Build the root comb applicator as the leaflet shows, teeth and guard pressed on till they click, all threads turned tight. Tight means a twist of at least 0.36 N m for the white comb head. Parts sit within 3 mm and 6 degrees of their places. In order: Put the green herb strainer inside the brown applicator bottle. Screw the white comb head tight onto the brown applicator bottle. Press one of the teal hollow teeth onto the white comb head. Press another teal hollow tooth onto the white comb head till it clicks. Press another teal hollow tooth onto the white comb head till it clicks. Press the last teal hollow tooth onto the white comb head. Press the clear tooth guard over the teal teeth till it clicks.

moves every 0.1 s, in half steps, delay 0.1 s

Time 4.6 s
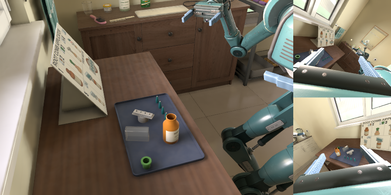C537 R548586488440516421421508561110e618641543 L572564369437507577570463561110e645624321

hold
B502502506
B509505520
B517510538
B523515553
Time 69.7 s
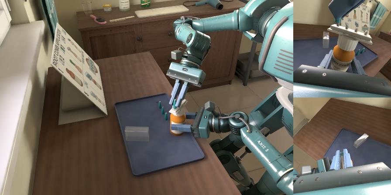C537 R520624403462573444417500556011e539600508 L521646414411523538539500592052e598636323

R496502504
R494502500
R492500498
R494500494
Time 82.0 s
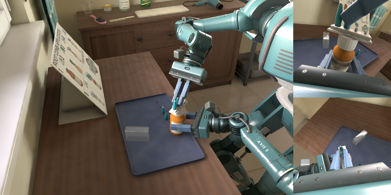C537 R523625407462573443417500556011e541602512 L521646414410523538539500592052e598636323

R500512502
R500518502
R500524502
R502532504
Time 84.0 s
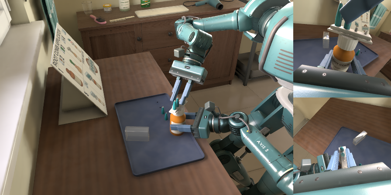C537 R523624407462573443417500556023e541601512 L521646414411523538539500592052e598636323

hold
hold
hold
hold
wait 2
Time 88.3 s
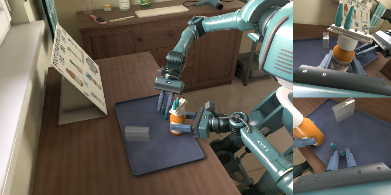C537 R513657435474574438408500539018e560608537 L521646414411523538539500592052e598636323

hold
hold
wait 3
R500490498
R500476498
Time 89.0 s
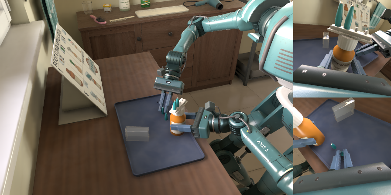C537 R513657435474574438408500539011e560608536 L521646414411523538539500592052e598636323

R502452492500502500500
R505436486500504500500
R509420474502506500500
R513414464502508498500
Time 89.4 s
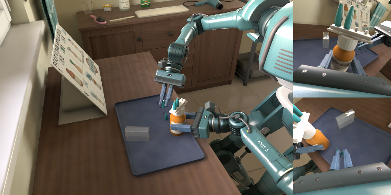C537 R513645433472574439409500541011e558606536 L521646414411523538539500592052e598636323

R516412457502510496500e459470465
R522418453502510496500e457470462
R534424449500512498500e456472454
R542434444498512500500
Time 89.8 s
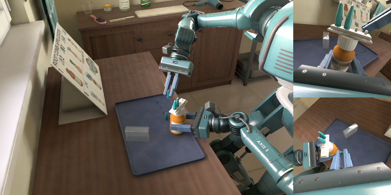C537 R518627423470576442412501547011e550600530 L521646414411523538539500592052e598636323

R538458443498512502500
R528480443498512502500
R515506461498508502500
R505518484
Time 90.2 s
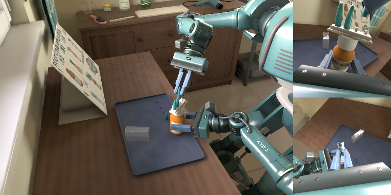C537 R525619412463575444416500555011e542597517 L521646414411523538539500592052e598636323

R500516498
hold
hold
R500502502
hold
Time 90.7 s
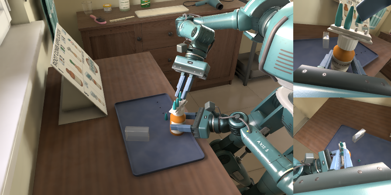C537 R526622411463574444417500555011e542599515 L521646414411523538539500592052e598636323

hold
hold
R498500500500502500500
R498502500498502500500
R498504500
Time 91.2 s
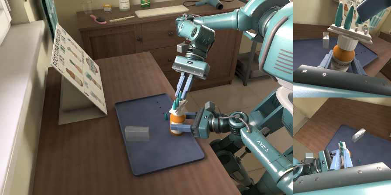C537 R526622411463574444417500556011e542599515 L521646414411523538539500592052e598636323

R498506502
R498508502
R500510500
R500514500
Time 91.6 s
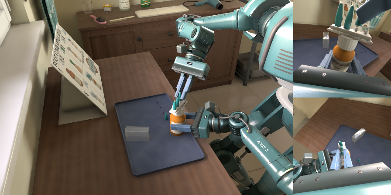C537 R525623412462574444417500556011e542600516 L521646414411523538539500592052e598636323

R500516500
R500514502
hold
hold
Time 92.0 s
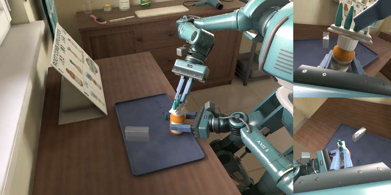C537 R525625411462573443417500556011e543602516 L521646414411523538539500592052e598636323

R500510502
R500516502
R500524502
R500532502
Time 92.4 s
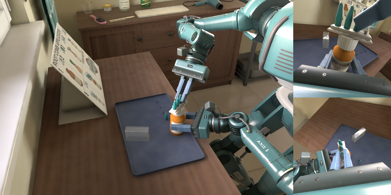C537 R525625411461572443417500556011e543602517 L521646414411523538539500592052e598636323

R500538504
R502542504
hold
R500534504
